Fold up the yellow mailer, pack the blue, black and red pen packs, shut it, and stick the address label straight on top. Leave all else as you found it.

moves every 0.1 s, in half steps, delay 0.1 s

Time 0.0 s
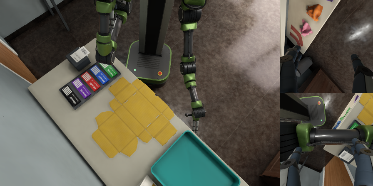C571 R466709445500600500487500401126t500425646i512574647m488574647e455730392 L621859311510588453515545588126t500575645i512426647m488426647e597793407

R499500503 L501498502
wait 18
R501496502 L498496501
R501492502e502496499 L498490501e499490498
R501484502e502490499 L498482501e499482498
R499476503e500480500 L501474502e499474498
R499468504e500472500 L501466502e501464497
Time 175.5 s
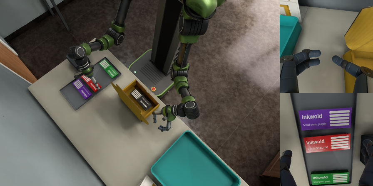C571 R423770368489599494431497572126t500407633i512591635m488592635e463755445 L533759292447569450431499572026t500522630i512479630m488478630e572765381

R489554504t500505504i500497503m500496502
R494544506t500504502i500499500m500495502
R494532508t500510505i500494503m500490505
R494522508500500500500t500504502i500498501m500498501
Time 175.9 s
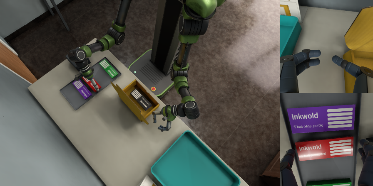C571 R421778369488599494432496573126t500412637i512587638m488587638e464756447 L533759292447569450431499572026t500522630i512479630m488478630e572765381

R496516506t500504503i500497502m500499501
R499512504
Rm500498501
Rt500504502m500496502
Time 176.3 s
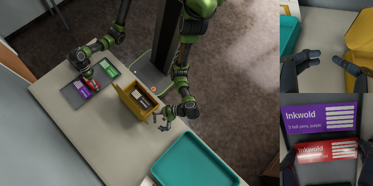C571 R421781369488599494432496573126t500414639i512585639m488586639e465757448 L533759292447569450431499572026t500522630i512479630m488478630e572765381

Ri500497502
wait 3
Rm500495503
R501502502t500503502
hold
R503500501
Rt500504502m500495503
R503500501
R503498501
R503494501
R503490501
R503480501500500500500m500494503
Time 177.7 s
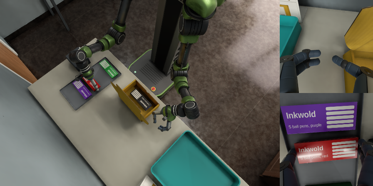C571 R421781369488599495432496573126t500415639i512585640m488586640e465757448 L533759292447569450431499573026t500522630i512479630m488478630e572765381

R501468502
R501442502i500497501
R501410502t500504502i500497501m500499500
R518398511t500504502i500497501m500499500
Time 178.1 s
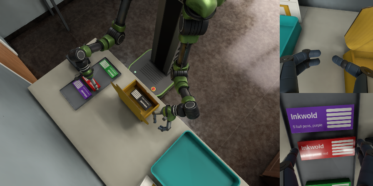C571 R421776369488599495432496573126t500418641i512582641m488580642e464756447 L533759292447569450431499572026t500522630i512479630m488478630e572765381

R547410527498500501500t500499500i500501500m500500501
R549442528t500500501i500501501
R535472522t500500501m500499501
Rt500503502i500498502m500496503
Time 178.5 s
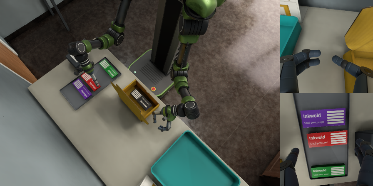C571 R426762371488599494432496573126t500419642i512581642m488581643e464755445 L533759292447569450431499572026t500522630i512479630m488478630e572765381

Rt500505503i500495503m500495503
Rt500505502i500494503
Rt500505502i500494503m500494502
Rt500505501i500495502m500494501
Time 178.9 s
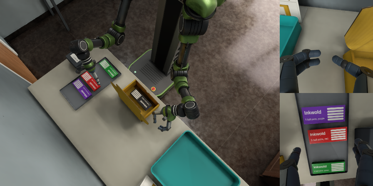C571 R428761373488599494432496573126t500424645i512578645m488576645e464755445 L533759292447569450431499572026t500522630i512479630m488478630e572765381

Rt500506500i500496501
Rt500505500i500496501m500495500
Rt500504500i500494500m500495500
Rt500505500i500495500m500495500
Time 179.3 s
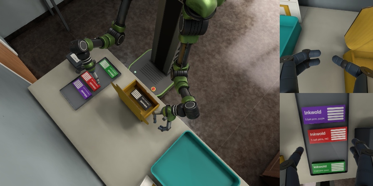C571 R428761373488599494432496573122t500431646i512572647m488569647e464755445 L533759292447569450431499572026t500522630i512479630m488478630e572765381

Ri500495500m500495500
Rt500504500i500495500m500495500
Rt500504500i500495500m500495500
Rt500504500i500496500m500495500
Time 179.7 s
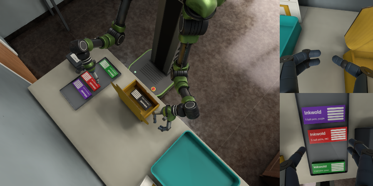C571 R428761373488599494432496573110t500436646i512564647m488562647e464755445 L533759292447569450431499572026t500522630i512479630m488478630e572765381

Rt500504500i500496500m500495500
Rt500504500i500496500m500495500
Rt500504500i500496500m500495500
Rt500504500i500495500m500495500
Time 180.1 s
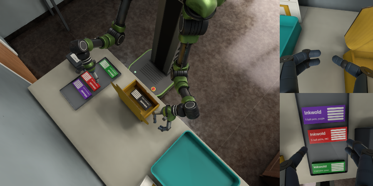C571 R428761373488599494432496573099t500441646i512559647m488556647e464755445 L533759292447569450431499572026t500522630i512479630m488478630e572765381

Rt500504500i500495500m500495500
Rt500504500i500495500m500495500
Rt500504500i500495500m500495500
Rt500504500i500495500m500495500
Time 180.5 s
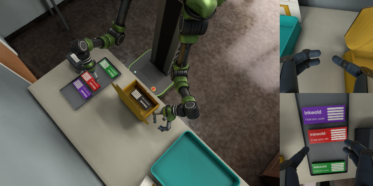C571 R428761373488599494432496573089t500446646i512554647m488550647e464755445 L533759292447569450431499572026t500522630i512479630m488478630e572765381

Rt500504500i500495500m500495500
Rt500504500i500495500m500495500
Rt500504500i500495500m500495500
Rt500504500i500495500m500495500
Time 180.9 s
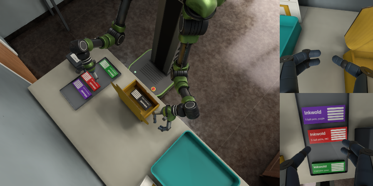C571 R428761373488599494432496573079t500451646i512548647m488545647e464755445 L533759292447569450431499572026t500522630i512479630m488478630e572765381

Rt500504500i500495500m500495500
Rt500505500i500495500m500495500
Rt500505500i500495500m500495500
Rt500505500i500495500m500495500
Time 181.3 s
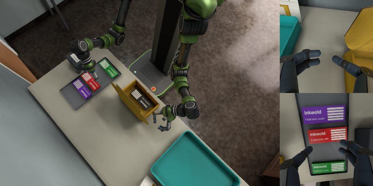C571 R428761373488599494432496573068t500456646i512542647m488539647e464755445 L533759292447569450431499572026t500522630i512479630m488478630e572765381

Rt500505500i500495500m500495500
Rt500505500i500495500m500495500
Rt500505500i500495500m500495500
Rt500505500i500495500m500495500
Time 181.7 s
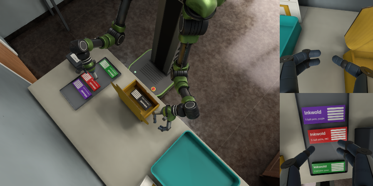C571 R428761373488599494432496573057t500462646i512537647m488534647e464755445 L533759292447569450431499572026t500522630i512479630m488478630e572765381

Rt500505500i500495500m500495500
Rt500505500i500495500m500495500
Rt500505500i500495500m500495500
Rt500506500i500495500m500495500
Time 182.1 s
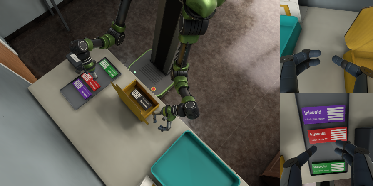C571 R428761373488599494432496573045t500467646i512531647m488528647e464755445 L533759292447569450431499572026t500522630i512479630m488478630e572765381

Rt500506500i500495500m500495500
Rt500506500i500495500m500495500
Rt500506500i500495500m500495500
Rt500506500i500495500m500495500
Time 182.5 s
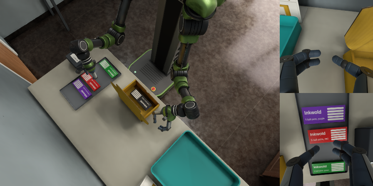C571 R428761373488599494432496573032t500474646i512525647m488522647e464755445 L533759292447569450431499572026t500522630i512479630m488478630e572765381

Rt500506500i500495500m500495500
Rt500506500i500495500m500495500
Rt500506500i500495500m500495500
Rt500506500i500495500m500495500
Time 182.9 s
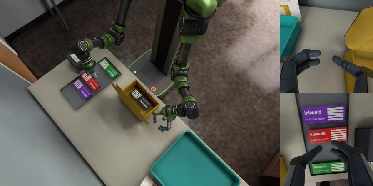C571 R428761373488599494432496573020t500482646i512520647m488517647e464755445 L533759292447569450431499572026t500522630i512479630m488478630e572765381

Rt500506500i500495500m500495500
Rt500506500i500495500m500495500
Rt500506500i500495500m500495500
Rt500506500i500495500m500495500
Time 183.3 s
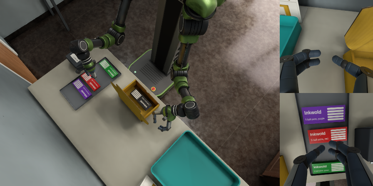C571 R428761373488599494432496573007t500489646i512514647m488511647e464755445 L533759292447569450431499572026t500522630i512479630m488478630e572765381

Rt500505500i500495500m500495500
R499502503t500489500i500506500m500509500
R496508501t500479500i500516500m500519500
R492512501499500498500t500473500i500524500m500526500
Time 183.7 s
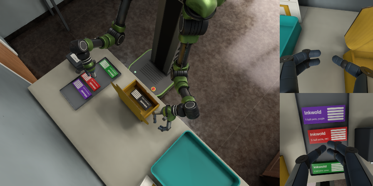C571 R428761373488599494432496573007t500488646i512513647m488511647e464755445 L533759292447569450431499572026t500522630i512479630m488478630e572765381

R491516499t500472500i500527500m500529500
R489516499501500497500t500472499i500528499m500529499
R489518499t500472499i500529499m500529499
R489516499501500497500t500474499i500526499m500528499
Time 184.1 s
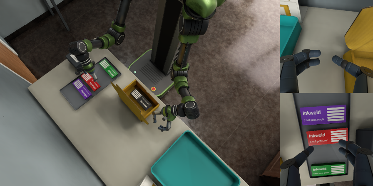C571 R426764372489599494432497573074t500453646i512544647m488545647e464755446 L533759292447569450431499572026t500522630i512479630m488478630e572765381

R491516499t500476499i500528498m500524499
R491516499499502498500t500473493i500527493m500527493
R491516499499502498500t500479492i500521492m500521492
R490518501
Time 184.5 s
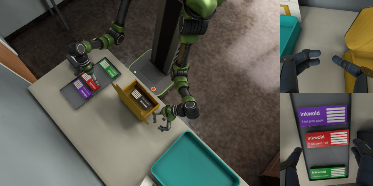C571 R425767371490599495432497573126t500421643i512578643m488577644e464755446 L533759292447569450431499572026t500522630i512479630m488478630e572765381

R490518501501500497500
R491518499
R491516499499500498500t500499499
R491516499499500498500
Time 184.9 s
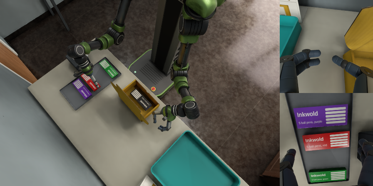C571 R423770371491599495432497573126t500412638i512586639m488586639e463755446 L533759292447569450431499572026t500522630i512479630m488478630e572765381

R489516499
R492514501499500498500
hold
hold
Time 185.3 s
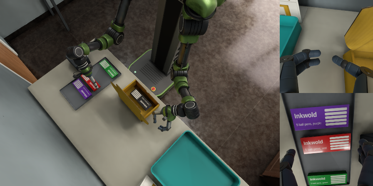C571 R422772371492600495432498573126t500412637i512586639m488587639e463755446 L533759292447569450431499572026t500522630i512479630m488478630e572765381

hold
R501500502
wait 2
R501520502
R499538503
R499546503502500499500
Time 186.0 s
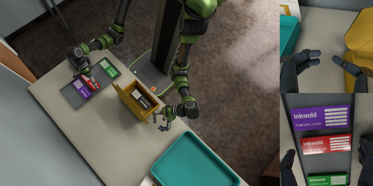C571 R421773371492600495432498573126t500412637i512586639m488587639e463755447 L533759292447569450431499572026t500522630i512479630m488478630e572765381

R501536502
R504522499
R507512496
hold
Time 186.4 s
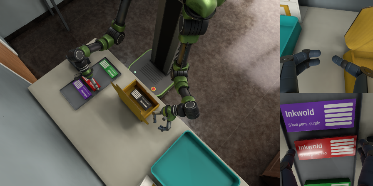C571 R421780370493600496432498573126t500412637i512586639m488587639e464756448 L533759292447569450431499572026t500522630i512479630m488478630e572765381

R504502499
hold
hold
hold
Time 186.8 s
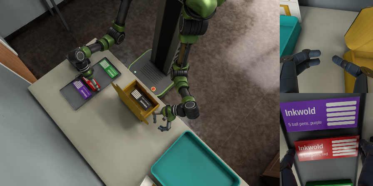C571 R422781370492600496432498573126t500412637i512587639m488587638e464756448 L533759292447569450431499572026t500522630i512479630m488478630e572765381

Rt500504503i500496503m500494504
R503500501
Rt500505503i500495503m500493504
R502502499t500503502i500499500m500493504
R504502501500504500500t500504502i500497501m500496502
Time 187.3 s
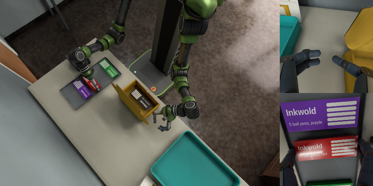C571 R422780370492600496432498573126t500414639i512584641m488585641e464756448 L533759292447569450431499572026t500522630i512479630m488478630e572765381

R504502501500510500500t500507503i500495502m500494502
R508502504500522500500t500510505i500493504m500492504
R511502507500532500500
R514502510500540500500m500493503
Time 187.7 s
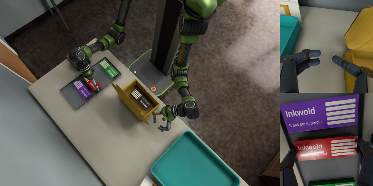C571 R423780370492600496437498578126t500415639i512583641m488584641e465757448 L533759292447569450431499572026t500522630i512479630m488478630e572765381

R514504512498542501500
R515504514498544501500m500493503
R515504514498546501500
R515504514500546500500
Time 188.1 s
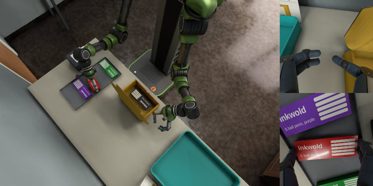C571 R425780371492600497456499590126t500415640i512583641m488584641e469759451 L533759292447569450431499572026t500522630i512479630m488478630e572765381

R515506514499544498500
R510512511499532496500
R505516509
R502522506499508496500
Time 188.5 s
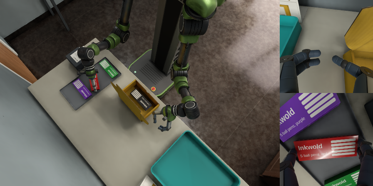C571 R427780372492600499476499597126t500415640i512584641m488584641e472761454 L533759292447569450431499572026t500522630i512479630m488478630e572765381

R501524504
hold
hold
Rm500490505
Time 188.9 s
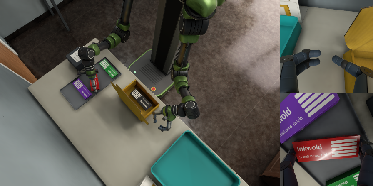C571 R427782372493600498478501597126t500414639i512585641m488585640e473762455 L533759292447569450431499573026t500522630i512479630m488478630e572765381

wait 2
R499510504t500516507i500487506m500484507
R499506504t500525509i500480508m500478509
R499502504t500526509i500479508m500476509
R499498504t500525509
R499490504
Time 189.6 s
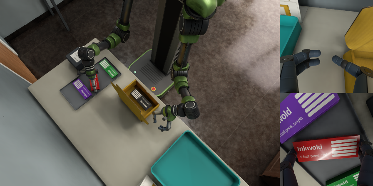C571 R427782372493600498478500597126t500416640i512583641m488584640e473762455 L533759292447569450431499572026t500522630i512479630m488478630e572765380

R499482504
R501466504500498500500
R504448505500494500500
R514424510499482503500
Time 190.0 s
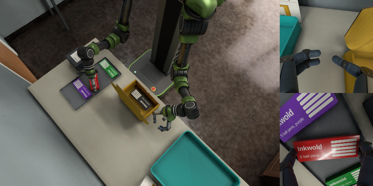C571 R427779373493600498477500597126t500416640i512583641m488584641e472761454 L533759292447569450431499572026t500522630i512479630m488478630e572765380

R526408517497468505500
R545410528496456508500
R562426537497450509500
R582450545497448509500
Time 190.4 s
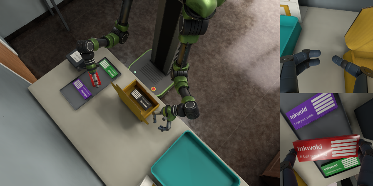C571 R432765375491599495461501592126t500416640i512583641m488584641e470760452 L533759292447569450431499572026t500522630i512479630m488478630e572765381

R598468548496450508500
R613480537496456506500
R626486520497464503500
R637486495
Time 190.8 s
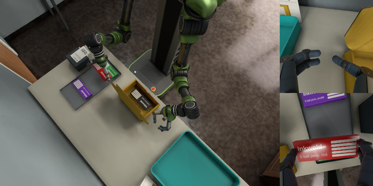C571 R447760381488599490439500579126t500416640i512583641m488584641e475762455 L533759292447569450431499572026t500522630i512479630m488478630e572765381

R642486477500488500500
R641488461
R636490447
R624494428
